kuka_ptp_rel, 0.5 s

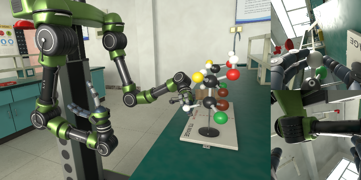R joints -3 -30 110 0 103 0, 154 -218 1023, -68 -3 73, -73 -3 -68, 126, tips 0 -75 146, 12 74 147, -12 74 147. L joints -6 10 108 42 -88 -74, 555 -37 940, 15 -99 -4, 31 8 -95, 22, tips 0 20 144, 12 -19 146, -12 -19 146. Torso joints 510. Base. Camera 660 -743 1197, -42 88 -23, 91 42 -7

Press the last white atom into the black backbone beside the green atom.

L: PTP_REL {A1 0.25, A2 0.63, A3 -0.74, A4 0.12, A5 -0.07, A6 -0.23}
L: GRIP(7.4)
